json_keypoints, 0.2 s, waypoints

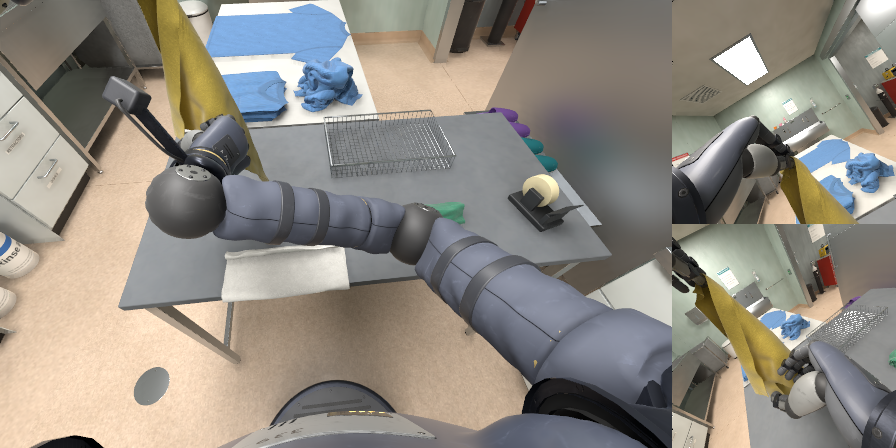R 524 176 1152, 64 64 -42, 70 -71 0, 26, tips 15 27 124, 21 67 126, 4 67 125, -13 68 122, -28 70 109. L 618 184 1341, 72 -20 -66, -66 5 -75, 0, tips 16 -41 126, 22 -54 127, 4 -49 125, -13 -47 122, -28 -49 110. Base. Head -6 54. Camera 123 -7 1440, 58 -6 -81, -10 -99 0
{"right": {"points": [447.0, 99.3, 1202.8, 508.2, 192.1, 1152.1, 540.3, 159.6, 1152.0], "thumb": [15.0, 26.6, 124.2], "index": [20.7, 67.3, 125.5], "middle": [4.0, 67.3, 125.1], "ring": [-12.5, 67.9, 122.0], "little": [-27.5, 70.0, 109.5]}, "left": {"points": [531.5, 207.8, 1420.2, 611.8, 184.5, 1333.6, 625.1, 183.4, 1348.6], "thumb": [15.9, -41.1, 125.9], "index": [21.6, -53.7, 126.6], "middle": [3.9, -48.5, 125.1], "ring": [-12.7, -46.6, 122.0], "little": [-28.0, -48.8, 109.5]}, "base": [0.0, 0.0, 0.000], "head": [-0.102, 0.948]}

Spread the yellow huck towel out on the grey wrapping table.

{"right": {"points": [452.8, 106.4, 1200.4, 514.0, 199.4, 1150.4, 545.7, 167.7, 1150.4], "thumb": [15.1, 26.5, 124.3], "index": [20.7, 67.2, 125.6], "middle": [3.9, 67.1, 124.4], "little": [-27.4, 69.4, 109.5]}, "left": {"points": [532.7, 207.0, 1421.9, 612.1, 184.2, 1334.3, 625.6, 183.2, 1349.0], "thumb": [19.6, -80.7, 106.3], "index": [18.7, -28.6, 115.1], "middle": [4.9, -39.2, 120.2], "ring": [-12.7, -46.5, 122.0], "little": [-27.8, -49.6, 109.5]}, "base": [0.1, 0.0, 0.000], "head": [-0.105, 0.947]}
